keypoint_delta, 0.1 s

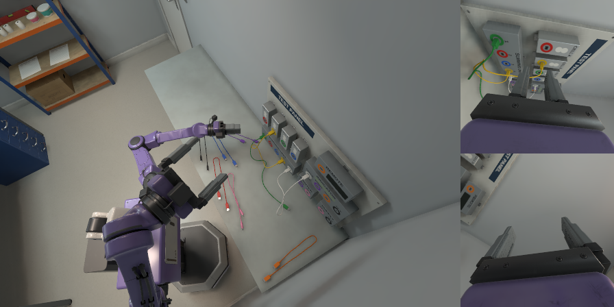R -104 449 212, 62 16 77, -50 -68 55, 94. L -77 1014 652, 100 0 -3, 0 -100 -4, 33. Base. Camera 1235, -10 89 45, 99 12 0

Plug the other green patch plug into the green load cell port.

R501500499 L504436467497508456498505478 B500500500
